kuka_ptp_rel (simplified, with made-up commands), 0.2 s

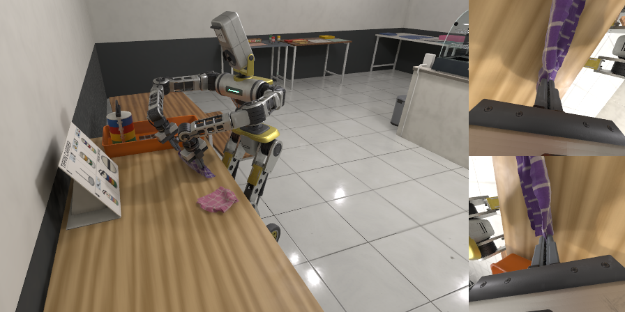R joints 91 29 -102 82 116 -83 -32, 433 -98 73, -36 19 -91, 92 -11 -38, 2. L joints 94 23 -108 69 118 -91 -53, 466 124 75, -39 -6 -92, -92 11 38, 2. Torso joints 365. Base. Camera 1225 1047 760, -64 -60 -48, -68 73 0

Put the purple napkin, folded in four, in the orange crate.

R: PTP_REL {A1 -1.79, A2 -2.07, A3 -0.08, A4 -5.26, A5 -0.67, A6 -0.43, A7 -3.09}
R: GRIP(3.7)
L: PTP_REL {A1 -2.52, A2 -3.37, A3 0.20, A4 -7.56, A5 -0.38, A6 -1.08, A7 -3.77}
L: GRIP(0.0)
